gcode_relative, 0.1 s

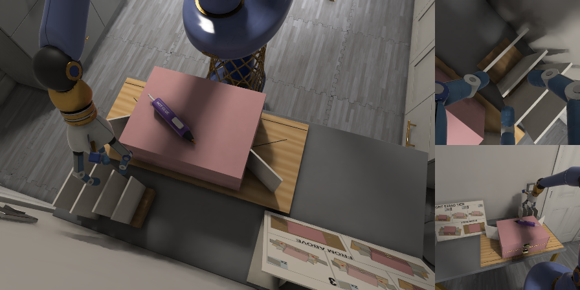R 702 0 210, 39 20 -90, 37 -93 -4, 52, tips 0 -33 146, 31 17 147, -29 17 147. Base. Camera 756 323 807, -32 -18 -93, -40 92 -4

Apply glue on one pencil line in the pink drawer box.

G91 G1 X10.5 Y-2.4 Z-4.8 A-1.0 B1.1 C-4.4 S50.6
